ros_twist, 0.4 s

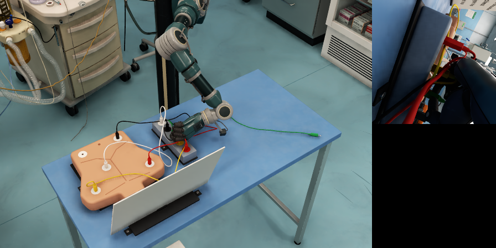R 66 -670 67, -92 18 -34, -18 -98 -3, 0, tips 18 36 106, 18 57 108, 7 45 64, -10 42 57, -22 42 51. Base. Camera 369 -1923 1340, -14 71 -69, 98 18 -1

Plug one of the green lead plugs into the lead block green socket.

twist: {linear: {x: -0.001, y: 0.004, z: 0.010}, angular: {x: 0.00, y: 0.00, z: 0.00}}
gripper: {position: 0.000}
thumb: {thumb_x: 0.000, thumb_y: 0.000, thumb_z: 0.000}
index: {index_x: 0.000, index_y: -0.003, index_z: -0.003}
middle: {middle_x: 0.000, middle_y: 0.000, middle_z: 0.000}
ring: {ring_x: 0.001, ring_y: 0.004, ring_z: -0.002}
little: {little_x: 0.000, little_y: 0.000, little_z: 0.000}
cmd_vel: {linear: {x: 0.000, y: 0.000}, angular: {z: 0.000}}
